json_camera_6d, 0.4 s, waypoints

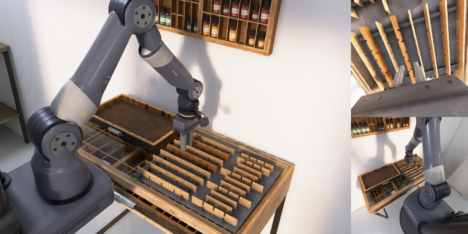R 39 99 1217, -3 86 50, -59 39 -71, 25. Base. Camera 780, 3 -86 -51
{"arm": {"position": [0.039, 0.099, 1.217], "rotation": [0.804, 0.319, -0.502, -0.594, 0.388, -0.705], "gripper": 0.025}, "base": [0.000, 0.000, 0.000]}

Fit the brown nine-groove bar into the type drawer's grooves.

{"arm": {"position": [0.058, 0.129, 1.227], "rotation": [0.795, 0.325, -0.512, -0.606, 0.382, -0.698], "gripper": 0.025}, "base": [0.000, 0.000, 0.000]}
